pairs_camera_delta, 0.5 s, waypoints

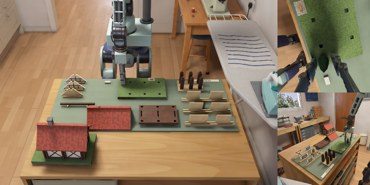R -89 -82 1636, 2 78 62, -2 63 -78, 45. Base. Camera 1069, 0 -75 -66

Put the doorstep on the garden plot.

position x=+0 y=-64 z=-57
